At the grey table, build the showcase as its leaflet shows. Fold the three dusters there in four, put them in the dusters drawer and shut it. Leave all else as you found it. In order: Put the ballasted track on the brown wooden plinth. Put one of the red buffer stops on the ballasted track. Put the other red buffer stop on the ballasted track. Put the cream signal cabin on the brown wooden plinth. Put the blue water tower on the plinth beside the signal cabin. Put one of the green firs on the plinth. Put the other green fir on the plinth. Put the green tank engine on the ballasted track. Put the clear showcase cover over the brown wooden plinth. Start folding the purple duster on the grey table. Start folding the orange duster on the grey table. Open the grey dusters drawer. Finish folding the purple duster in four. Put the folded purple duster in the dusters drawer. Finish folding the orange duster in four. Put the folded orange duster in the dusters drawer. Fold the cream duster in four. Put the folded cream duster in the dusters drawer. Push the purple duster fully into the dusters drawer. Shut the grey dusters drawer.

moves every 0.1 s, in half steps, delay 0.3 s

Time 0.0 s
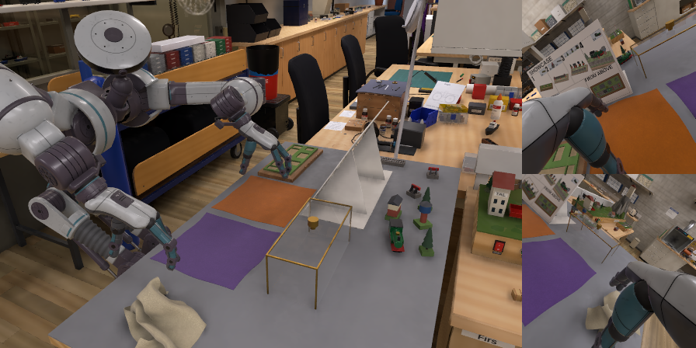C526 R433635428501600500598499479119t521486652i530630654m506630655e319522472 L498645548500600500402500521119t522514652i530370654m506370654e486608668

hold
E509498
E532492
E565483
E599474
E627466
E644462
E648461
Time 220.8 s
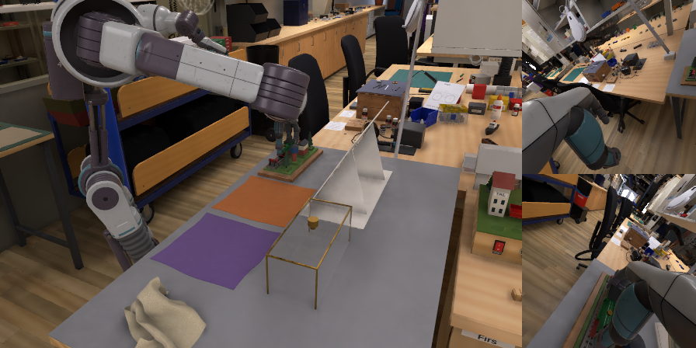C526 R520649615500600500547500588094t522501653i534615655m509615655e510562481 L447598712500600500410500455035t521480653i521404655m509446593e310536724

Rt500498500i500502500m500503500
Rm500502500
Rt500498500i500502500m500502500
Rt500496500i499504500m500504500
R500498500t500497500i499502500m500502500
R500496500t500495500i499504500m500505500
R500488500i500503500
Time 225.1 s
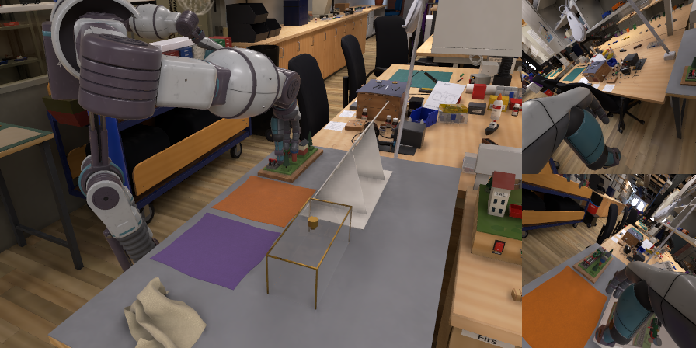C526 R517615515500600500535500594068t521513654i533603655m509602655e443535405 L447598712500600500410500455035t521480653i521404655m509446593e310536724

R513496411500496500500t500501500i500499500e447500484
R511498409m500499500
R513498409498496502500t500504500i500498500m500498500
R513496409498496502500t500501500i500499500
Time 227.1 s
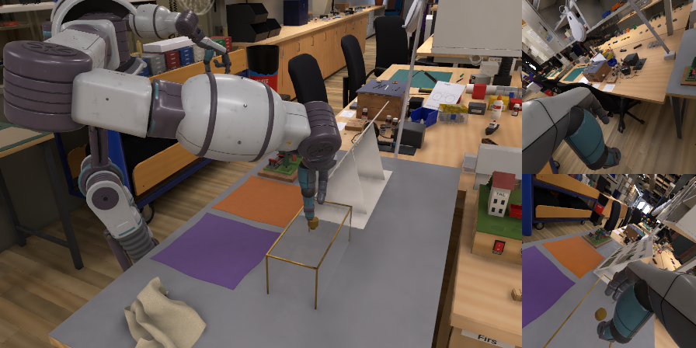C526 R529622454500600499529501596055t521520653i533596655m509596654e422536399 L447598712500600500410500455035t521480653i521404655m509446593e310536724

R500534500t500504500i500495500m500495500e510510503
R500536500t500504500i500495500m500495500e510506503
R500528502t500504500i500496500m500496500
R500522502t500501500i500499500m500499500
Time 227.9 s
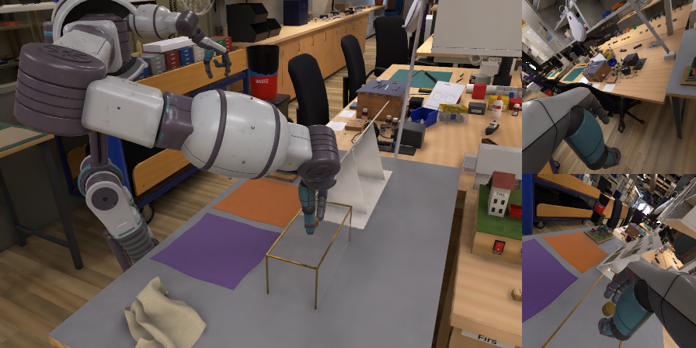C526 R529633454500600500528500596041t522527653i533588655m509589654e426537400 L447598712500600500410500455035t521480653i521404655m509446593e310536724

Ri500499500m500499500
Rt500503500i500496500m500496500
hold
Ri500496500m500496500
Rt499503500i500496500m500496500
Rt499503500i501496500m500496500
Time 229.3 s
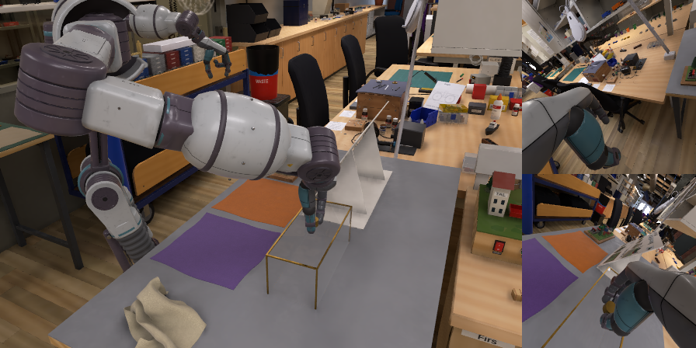C526 R529633454500600500528500596019t521535653i534574655m509576655e426537400 L447598712500600500410500455035t521480653i521404655m509446593e310536724

Rt502518495i499492497m500495497
hold
Rt502515496m499493498
hold
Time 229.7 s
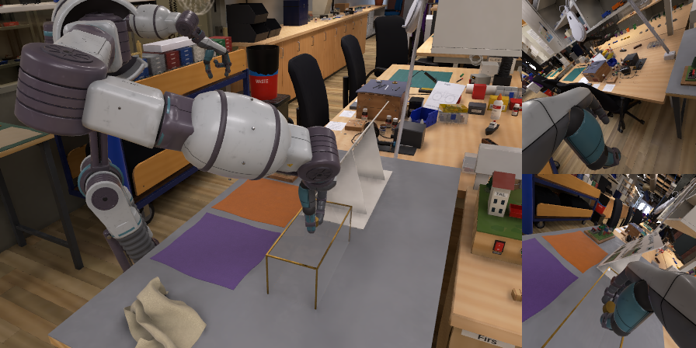C526 R529633454500600500528500596016t521538652i534573654m509575654e426537400 L447598712500600500410500455035t521480653i521404655m509446593e310536724

hold
Rm500494497
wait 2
R500494500
R500490500
R500488500t502516496i498492498
R500488502t502518495i498491497m500492497
R498488502t502520494i498489496m499491496
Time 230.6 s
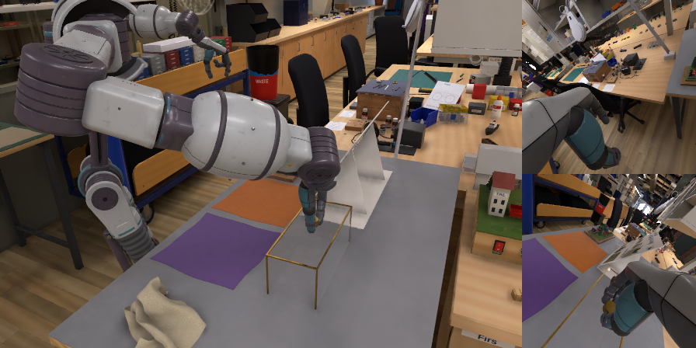C526 R529632454500600500528500596016t522538653i534573654m509575654e425537400 L447598712500600500410500455035t521480653i521404655m509446593e310536724

R498484500t502521493m499490496
R500484500t502522493i497488496m499489496
R500486500
R500488500
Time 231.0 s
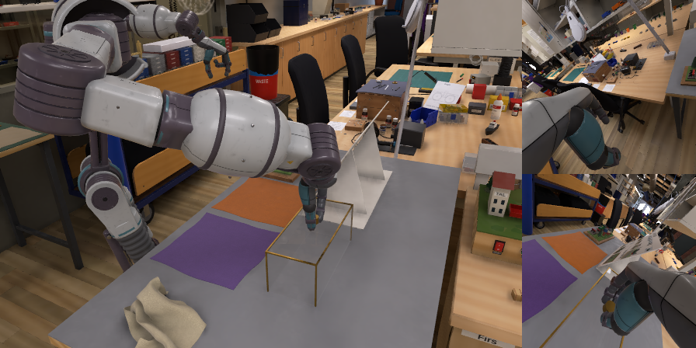C526 R529631454500600500528500596015t522538653i534573654m509575654e425537399 L447598712500600500410500455035t521480653i521404655m509446593e310536724

R500488500
hold
hold
hold
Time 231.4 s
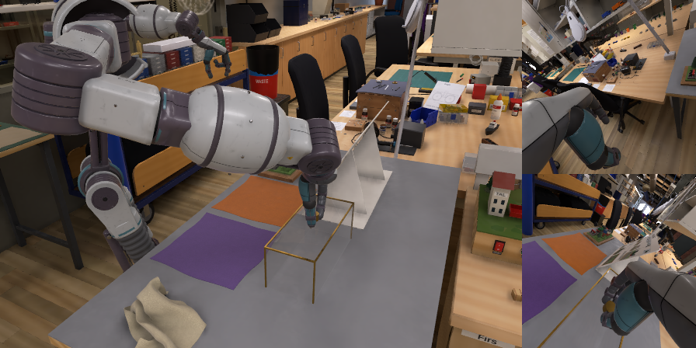C526 R529628454500600500528500596015t522538653i533574655m508574654e424537399 L447598712500600500410500455035t521480653i521404655m509446593e310536724

R492486501
R486474505
R473466508
R465464513498502500500
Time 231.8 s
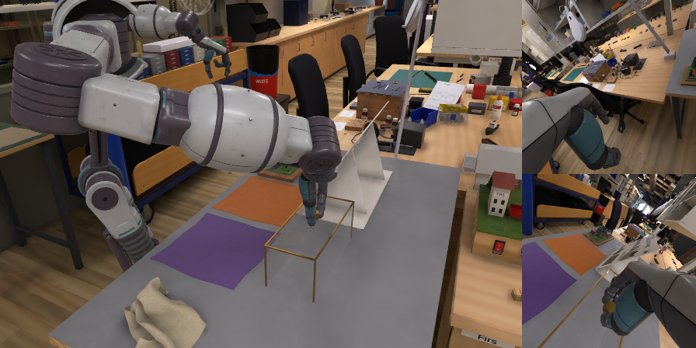C526 R528627454500600500528500596015t522538653i533574655m508574654e424537399 L447598712500600500410500455035t521480653i521404655m509446593e310536724

R455462517
R450462520500500500500e450498492
R446466520e448500494
R446468524e448498494
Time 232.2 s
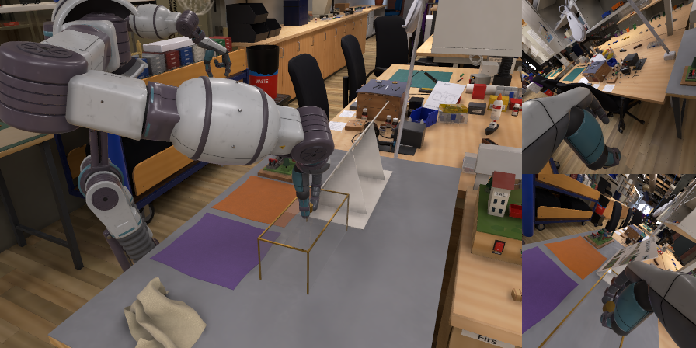C526 R523621456500600500529500596015t522538653i533574655m508574654e416535398 L447598712500600500410500455035t521480653i521404655m509446593e310536724

R444474526
R448468530
R451472532
R457472539
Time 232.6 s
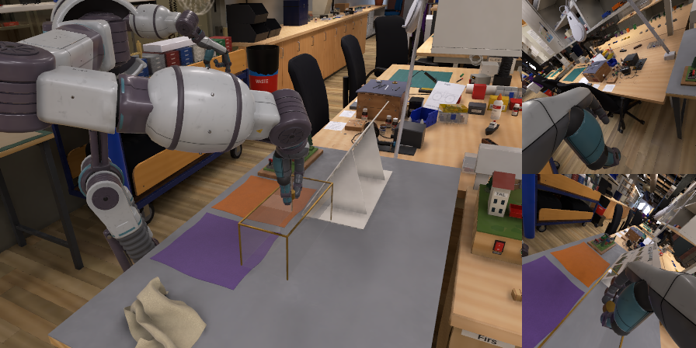C526 R511614461501600500529500596015t522538653i533574655m508574654e405534397 L447598712500600500410500456035t521480653i521404655m509446593e310536724

R462474545
R468474550
R474474552e496498502
R480476557
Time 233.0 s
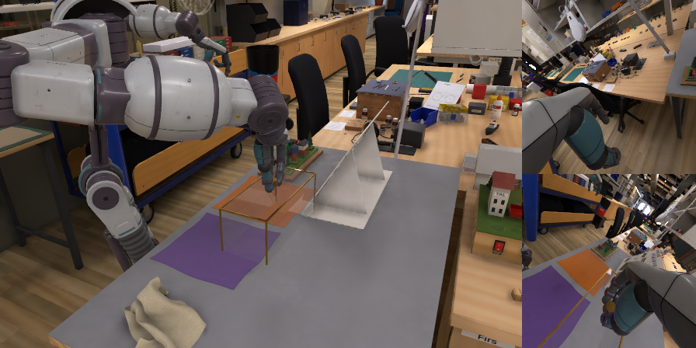C526 R502609469500600499529500596015t522538653i533574655m508574654e399532397 L447598712500600500410500455035t521480653i521404655m509446593e310536724

R487478559
R495478560
R503482560
R509484561t501522493m500490495
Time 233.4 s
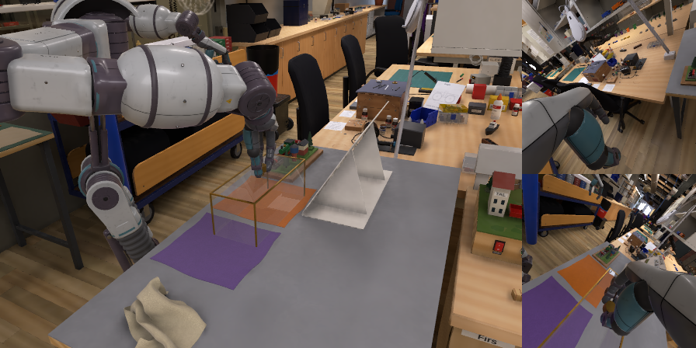C526 R497605479500600499529501596015t522538653i533574655m508574654e399531397 L447598712499600500410500455035t521480653i521404655m509446593e310536724

R517486560
R523488560e560508505
R525488560e566510507
R527488560e567508509
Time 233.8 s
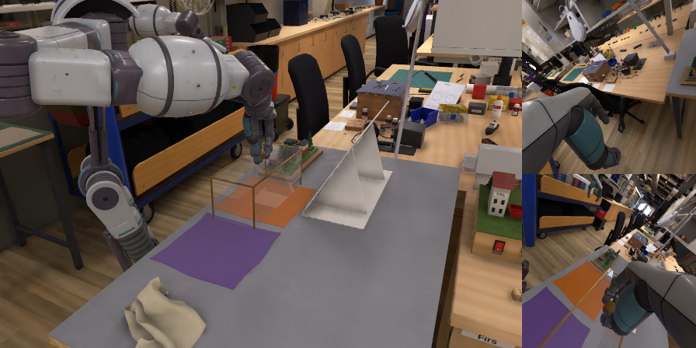C526 R499602493500600499529501596015t522538653i533573655m509574654e409530397 L447598712500600500410500455035t521480653i521404655m509446593e310536724

R527486560
R525490562
R525488562
R523488562
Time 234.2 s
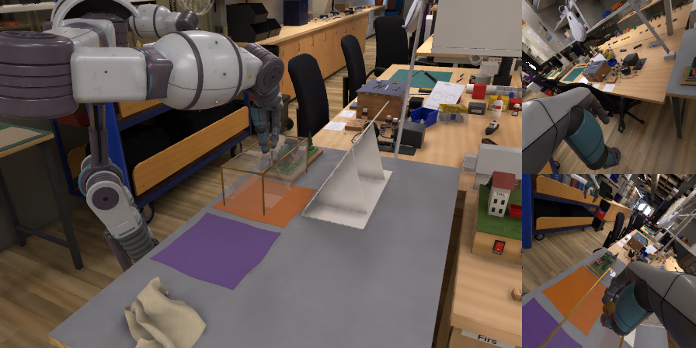C526 R504600505500600499529501596015t522538653i533573655m509574654e423531399 L447598712499600500410500455035t521480653i521404655m509446593e310536724

R523490562
R521490562
R521492564
R519494564
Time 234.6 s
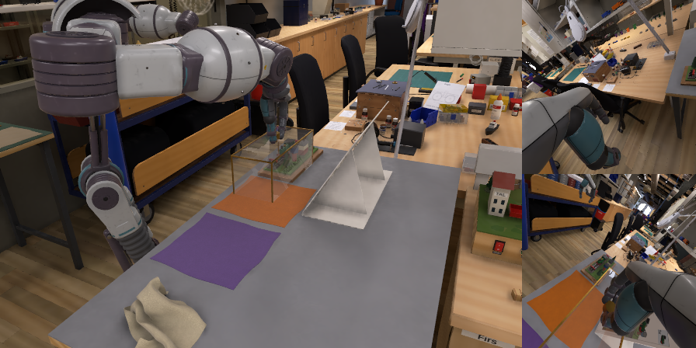C526 R509598516500600500529500596015t522538653i533573655m509574654e437532403 L447598712500600500410500455035t521480653i521404655m509446593e310536724

R517496566
R515496563
R515496563
R515496565500502500500
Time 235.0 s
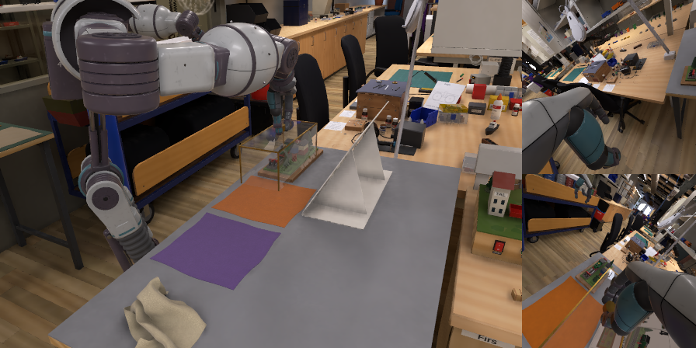C526 R514598531500600500529500596015t522538653i533573655m509574654e452534409 L447598712499600500410500455035t521480653i521404655m509446593e310536724

R515496565
R515496565
R515496565
R515496565
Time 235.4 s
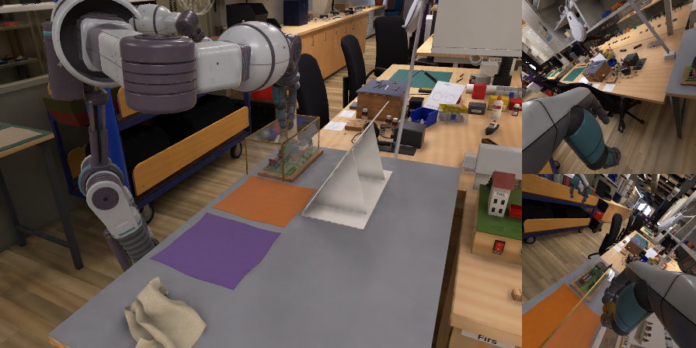C526 R517597543499600499530501596015t522538653i533573655m509574654e465536416 L447598712500600500410500455035t521480653i521404655m509446593e310536724

R515496565e558500549
R515496565
R515494565500502498500
R511496565
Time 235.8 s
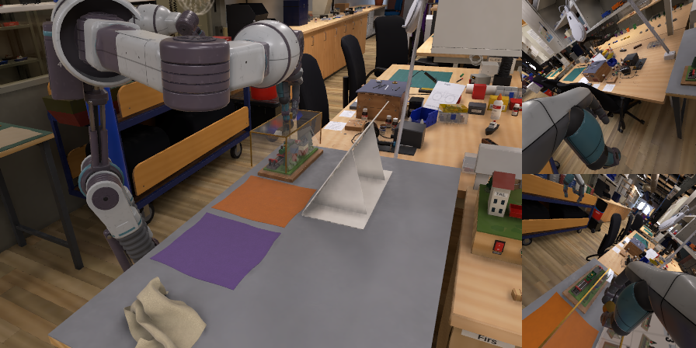C526 R520597556499600500530501595015t521538653i533573655m509574654e477538426 L447598712499600500410500455035t521480653i521404655m509446593e310536724

R509496565
R507496565
R505496567
R503496562
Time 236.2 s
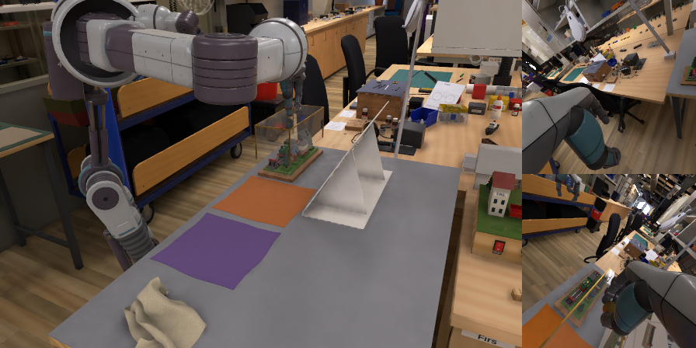C526 R523597571499600499531501595015t521538653i533573655m509574654e488538436 L447598712499600500410500455035t521480653i521404655m509446593e310536724

R503496540
hold
hold
hold
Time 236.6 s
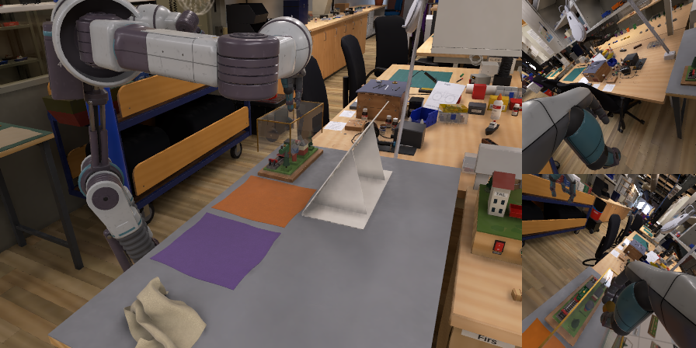C526 R524597583499600499530501595015t521538653i533573655m509574654e496540446 L447598712499600500410500455035t521480653i521404655m509446593e310536724

hold
R500498528e516494523
R502498556e533496547
R502496572e539500561
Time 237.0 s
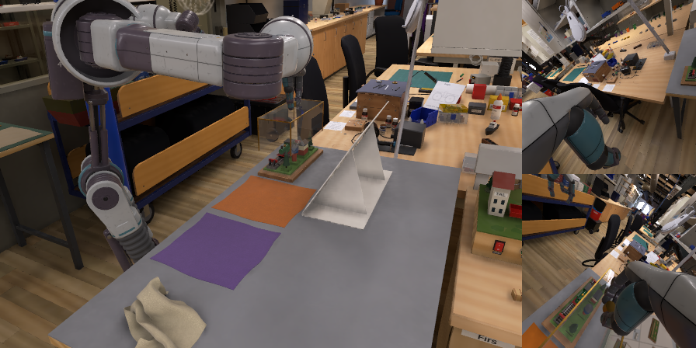C526 R524597583500600500531500595015t521538653i533573655m509574654e496540446 L447598711500600500410500455035t521480653i521404655m509446593e310536724

R503500568e537504561
R503500564e534502559
R503504560e532504559
R504504558e526504554
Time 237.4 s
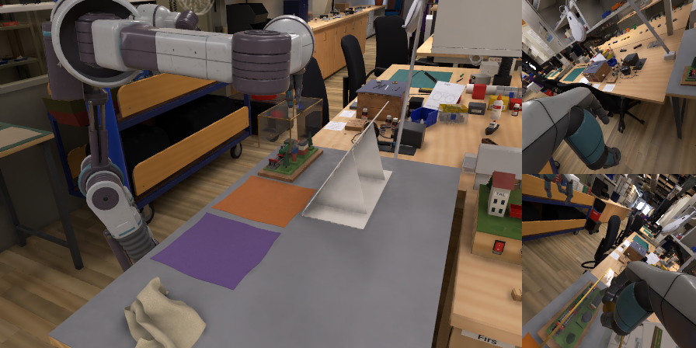C526 R524597594499600499530501595015t521538653i533573655m509574654e503539457 L447598712499600500410500455035t521480653i521404655m509446593e310536724

R504508552e522506550
R503512540e515508537
R502518526e510510525
R501510512e505506510
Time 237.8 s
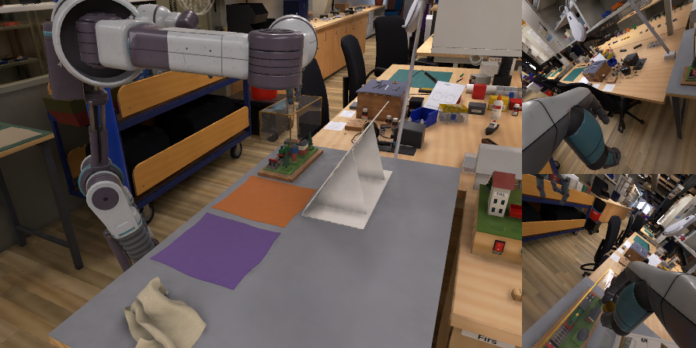C526 R525598606499600499530501595015t521538653i533573655m509574654e509540469 L447598712500600500410500455035t521480653i521404655m509446593e310536724

Rt500522493i499488496m499489495e502500502
hold
hold
hold
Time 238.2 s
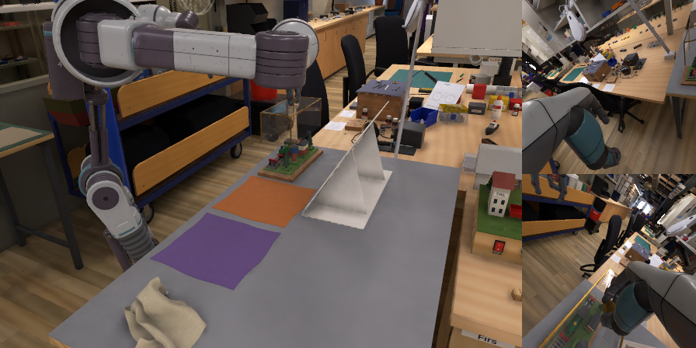C526 R526601611500600499530501595015t521538653i533573655m509574654e511542472 L447598712500600500410500455035t521480653i521404655m509446593e310536724

hold
R500500500
R500500500
R500502500500502498500
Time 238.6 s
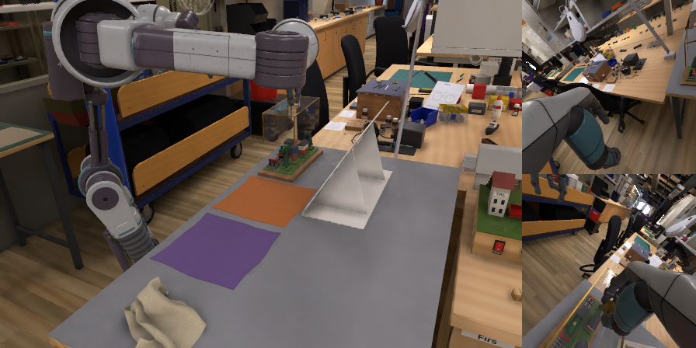C526 R526601611500600500530500595015t520538653i535572654m509574654e510542472 L447598712500600500410500455035t521480653i521404655m509446593e310536724

R498504500502502498500
R498508500
R498508498502502500500
R498506498
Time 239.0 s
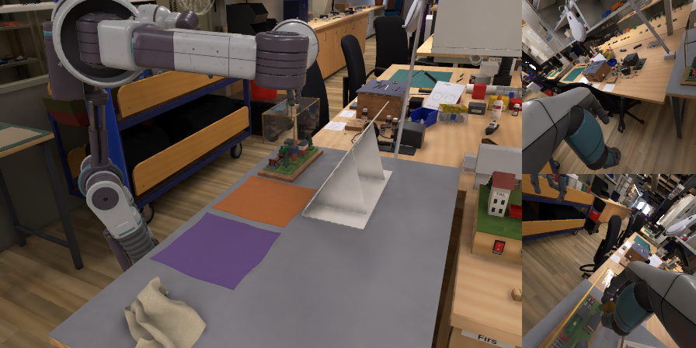C526 R526602611500600500531500595015t520538653i535572654m509574654e510542472 L447598712500600500410500455035t521480653i521404655m509446593e310536724

R498506498500504498500t503522493
R498508500
R498508500502502500500
R498508500502502500500
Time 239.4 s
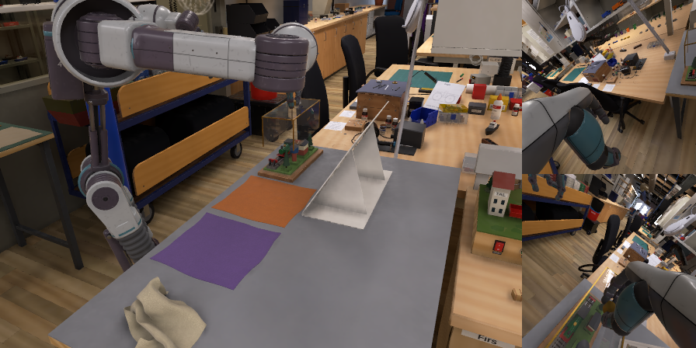C526 R526604611500600501532499595015t520538653i535572654m509574654e510544471 L447598712500600500410500455035t521480653i521404655m509446593e310536724

R500506498
R498506498500502498500
R500506498
R498504500502502500500
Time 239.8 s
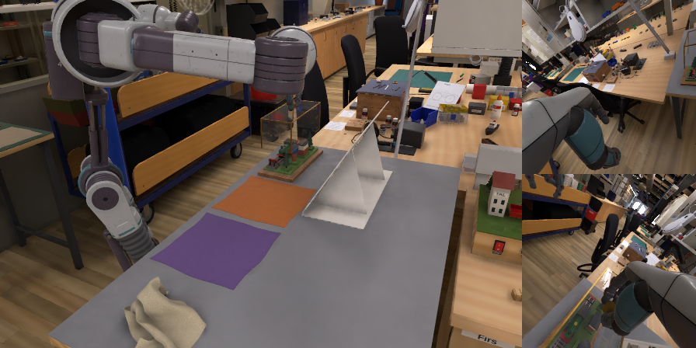C526 R526606611501600502534498594015t521538653i535573655m509574654e510545471 L447598712500600500410500455035t521480653i521404655m509446593e310536724

R500502500
R498500500500502500500
hold
hold
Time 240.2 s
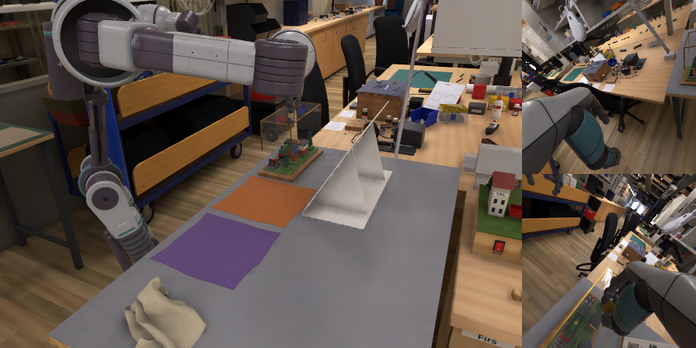C526 R526608611501600502535497593015t521538653i535573655m509574654e509546470 L447598712500600500410500455035t521480653i521404655m509446593e310536724

hold
R500500500
R500504500
R500508500
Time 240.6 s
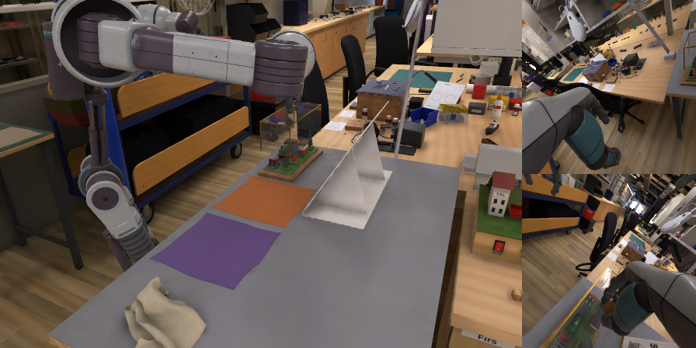C526 R525608611501600502536498593015t521538653i535573655m509574654e510546471 L447598712500600500410500455035t521480653i521404655m509446593e310536724

R500512498
R500514498
R498514500
R498514500
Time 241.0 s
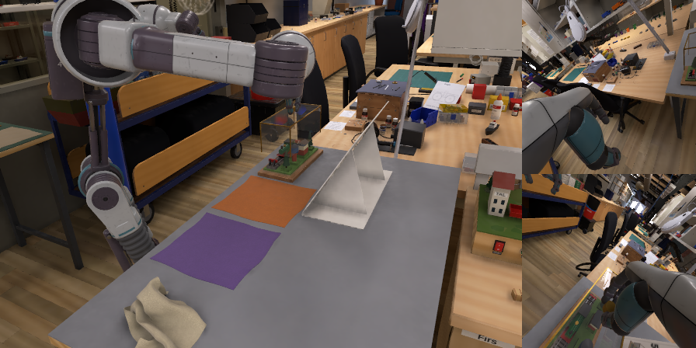C526 R526610611501600502536498593015t521538653i535573655m509574654e509547471 L447598712500600500410500455035t521480653i521404655m509446593e310536724

R498516500
R500516500e498502500
R500516500502498500500e500502500
R500514500e500502500
